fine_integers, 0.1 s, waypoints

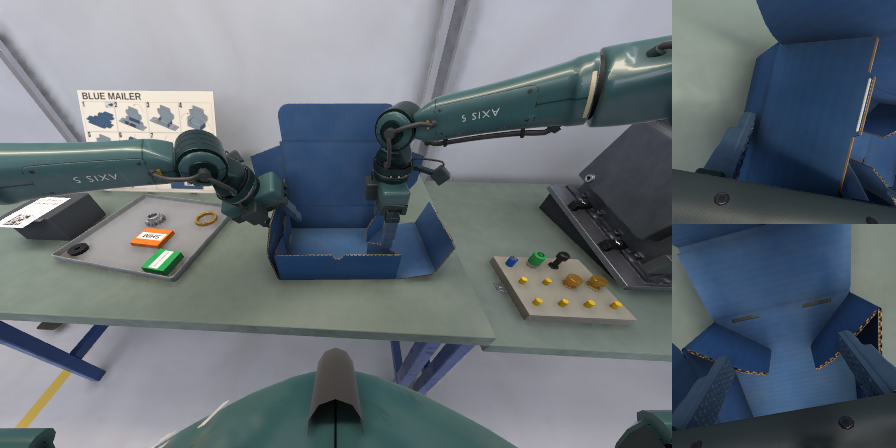R 476 -102 83, 1 -1 -100, -100 -1 -1, 94. L 485 112 89, 36 -37 -86, 2 -91 40, 52. Base. Head 0 41. Camera 110 0 406, 75 0 -66, 0 -100 0
47649,-10176,8280,22347,-22043,181,9380,48533,11246,8895,26880,1332,4905,5159,0,0,0,-14,7202

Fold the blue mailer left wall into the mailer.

47647,-10190,6711,22252,-21959,-80,9452,48885,10969,6893,27396,1099,5838,4799,15,-50,-3,-164,7133
